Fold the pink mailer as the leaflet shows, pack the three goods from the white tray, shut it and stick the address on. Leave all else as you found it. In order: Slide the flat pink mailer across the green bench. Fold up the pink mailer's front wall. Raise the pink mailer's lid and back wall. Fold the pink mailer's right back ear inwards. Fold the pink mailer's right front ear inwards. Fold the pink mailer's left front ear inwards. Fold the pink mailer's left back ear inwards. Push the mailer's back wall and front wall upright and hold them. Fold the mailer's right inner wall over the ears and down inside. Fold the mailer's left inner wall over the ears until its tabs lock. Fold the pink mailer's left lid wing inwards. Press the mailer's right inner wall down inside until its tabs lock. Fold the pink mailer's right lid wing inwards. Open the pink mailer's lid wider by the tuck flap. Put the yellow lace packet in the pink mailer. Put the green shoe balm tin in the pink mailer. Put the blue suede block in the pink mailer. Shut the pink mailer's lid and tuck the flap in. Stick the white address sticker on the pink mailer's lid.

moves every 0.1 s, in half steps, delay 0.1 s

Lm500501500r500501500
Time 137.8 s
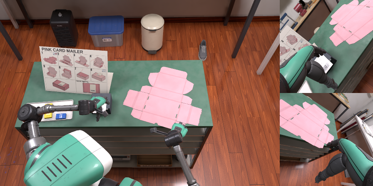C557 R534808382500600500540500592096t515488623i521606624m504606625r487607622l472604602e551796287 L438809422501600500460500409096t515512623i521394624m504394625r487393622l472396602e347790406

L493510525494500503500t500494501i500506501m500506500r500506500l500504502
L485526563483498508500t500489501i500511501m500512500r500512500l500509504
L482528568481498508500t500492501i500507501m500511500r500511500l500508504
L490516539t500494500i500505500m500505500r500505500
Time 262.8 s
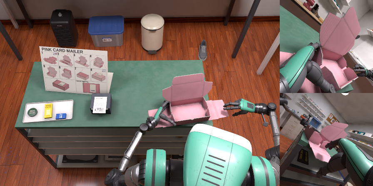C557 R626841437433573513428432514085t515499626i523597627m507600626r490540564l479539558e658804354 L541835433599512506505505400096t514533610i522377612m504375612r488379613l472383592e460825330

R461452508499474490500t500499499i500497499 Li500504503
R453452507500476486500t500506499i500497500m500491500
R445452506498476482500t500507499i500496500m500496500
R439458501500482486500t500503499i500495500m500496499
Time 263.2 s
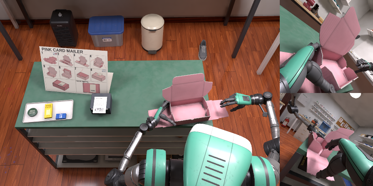C557 R619831438437578501422437501081t515499625i523593625m506595626r490541566l479539559e656798361 L541835433599512506505505400096t514533610i522376612m504375612r488379613l472383592e460825330

R440468497t499504500m500497500
R443480491500498498500t500505500m500496499e507504491
R443486489t500516500i500494500m500491499r500500497l500500498e507506491
R445492492500500498500t500503500i500498500m500498500r500499500l501500500e503506492
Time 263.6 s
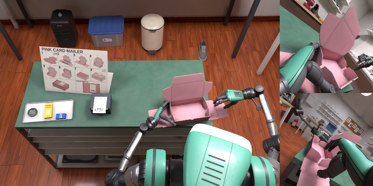C557 R607824437443582496418443494069t515505624i523589625m506589625r490541566l479539559e655797362 L541835433599512506505505400096t514533610i522376612m504375612r488379613l472383592e460825330

R447500492500500496500t500497500i501500500m500501501r500500501l500500501e500508496
R452506495501500492500l500500501
R460516495499500488500i500502500m500502500
R468522496499500488500
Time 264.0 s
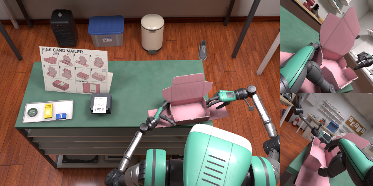C557 R596824435446584496416446494065t515507625i524587625m506587626r490540566l479539560e656798361 L541835433599512506505505400096t514533610i522376612m504375612r488379613l472383592e460825330

R476526497501500488500i500499500m500499500
R482528498501500488500t500503500m500498500
R486524500501500488500t500511499i500495500m500495499r500500498l501500498
R490516501502502486500t500501500i500499500m500499500r499500500l501500500
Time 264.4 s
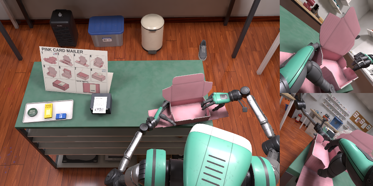C557 R591829434454589496412454494066t515506625i524587625m506587625r490540566l478539560e655799362 L541835433599512506505505400096t514533610i522376612m504375612r488379613l472383592e460825330

R492512501502502482500t500509500i499494500m500494500r500500499l500500499
R494510499500500480500t500499500i500497500m500498500r500500501l500500501
R494508501500500480500t500506500
R494508501502500480500t500513498i500494499m500494499r500500498l500501498
